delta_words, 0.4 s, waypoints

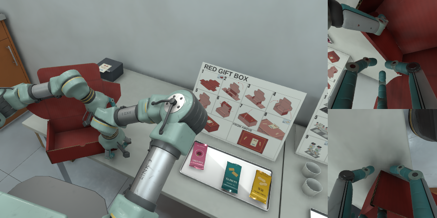R -154 721 548, -1 96 29, -98 5 -21, 44, tips 0 -30 147, 25 14 147, -28 15 147. L -176 649 657, 44 86 26, -85 49 -18, 25, tips 0 15 142, 20 -11 147, -20 -12 147. Base. Camera 746, 4 67 74, 100 -6 0

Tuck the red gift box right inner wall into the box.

R left 3 up 1 away 2 tipaway 0 close 1t500500500i501501500m502499500 L down 23 near 1 tipnear 1 tipleft 1 open 30t500546509i500500500m500500500 B500500500
